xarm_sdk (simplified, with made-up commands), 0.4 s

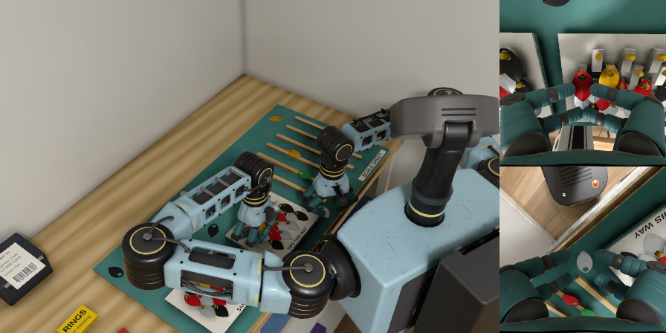R 350 -35 31, -3 1 -100, 27 96 0, 28, tips 19 -22 109, 19 22 109, -19 22 109, -19 -22 109. L 359 169 42, -3 -1 -100, 42 -91 0, 16, tips 18 16 109, 19 -16 109, -19 -6 108, -19 6 108. Base. Camera -326 545 1023, 64 -34 -69, -48 -88 -2
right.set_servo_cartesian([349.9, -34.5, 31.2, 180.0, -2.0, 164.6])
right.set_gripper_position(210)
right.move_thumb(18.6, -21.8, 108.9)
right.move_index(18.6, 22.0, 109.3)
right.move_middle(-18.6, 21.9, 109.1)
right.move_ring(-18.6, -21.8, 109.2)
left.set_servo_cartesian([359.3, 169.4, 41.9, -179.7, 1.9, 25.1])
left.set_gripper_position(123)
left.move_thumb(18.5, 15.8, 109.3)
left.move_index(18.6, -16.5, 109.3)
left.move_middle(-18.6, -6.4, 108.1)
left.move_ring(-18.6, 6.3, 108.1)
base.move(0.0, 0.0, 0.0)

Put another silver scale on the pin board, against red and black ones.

right.set_servo_cartesian([350.7, -33.3, 4.2, 180.0, -2.0, 171.2])
right.set_gripper_position(171)
right.move_thumb(18.6, -19.3, 108.4)
right.move_index(18.6, 18.9, 108.3)
right.move_middle(-18.6, 18.9, 108.1)
right.move_ring(-18.6, -18.8, 108.2)
left.set_servo_cartesian([360.1, 170.0, 30.9, -179.7, 1.9, 25.2])
left.set_gripper_position(10)
left.move_thumb(18.4, 12.9, 107.8)
left.move_index(18.6, -11.7, 106.8)
left.move_middle(-18.6, -3.9, 106.7)
left.move_ring(-18.6, 3.9, 106.6)
